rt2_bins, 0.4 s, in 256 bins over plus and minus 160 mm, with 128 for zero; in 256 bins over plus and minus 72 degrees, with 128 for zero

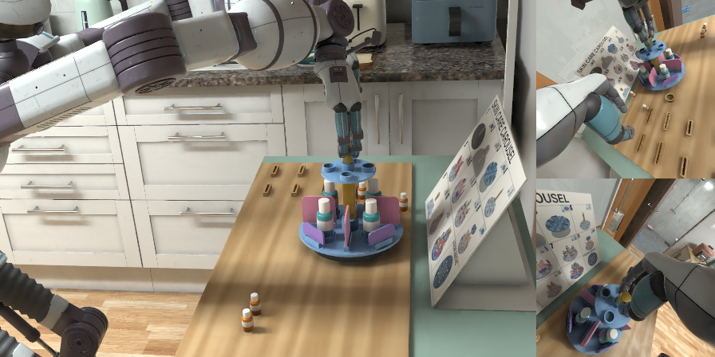R 848 9 232, 0 0 -100, 16 -99 0, 22, tips 19 35 153, 34 78 155, 9 78 154. L 809 307 217, 0 0 -100, -70 71 0, 19, tips 22 -30 153, 23 -86 155, 9 -54 93. Base. Camera 963 -1377 821, -18 89 -42, 98 16 -8

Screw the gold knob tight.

0 128 128 127 128 128 187 197 128 125 128 128 131 128 128 131 128 128 128 128 128 128 128 213 128 128 128 128 128 128 128 128 128 128 128 128
